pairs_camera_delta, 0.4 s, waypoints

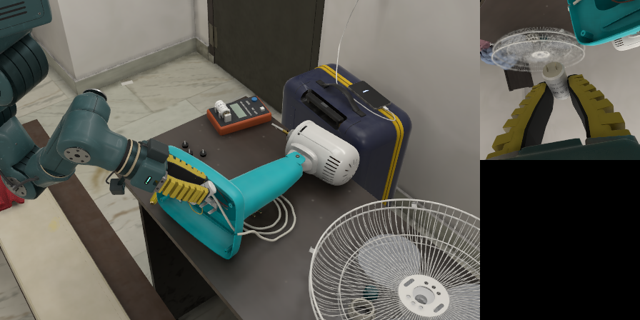R -69 52 1046, 83 37 42, -15 -58 80, 19. Base. Camera 1764, 0 -74 -68

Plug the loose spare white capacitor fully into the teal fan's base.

position x=-60 y=+69 z=+19 rotation rx=+28.1 ry=+8.5 rz=+5.2 grip=-12 | base forward=+0 left=+0 turn_left=+0.0
